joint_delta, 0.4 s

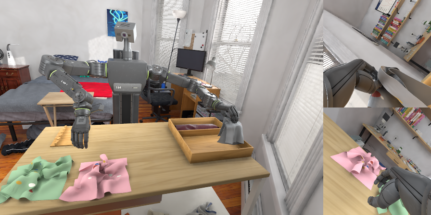R joints 106 42 -122 94 60 -46 70, 629 -207 72, 7 0 -100, 100 0 7, 32, tips 13 17 105, 18 62 105, 3 62 105, -11 62 103, -23 64 92. L joints 47 70 -49 87 -6 -24 73, 662 492 163, 72 26 -65, -67 0 -74, 0, tips 14 -37 103, 19 -49 106, 8 -48 106, -11 -41 102, -23 -42 92. Torso joints 632. Base. Camera 1273 -71 499, -89 26 -37, 25 96 8

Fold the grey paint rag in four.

R500500500499500500500501t500501500i500500500m500500500r500500500l500500500 L541438484414505529462500t505466477i497524488m497515492r500500500l500500500 B500500500
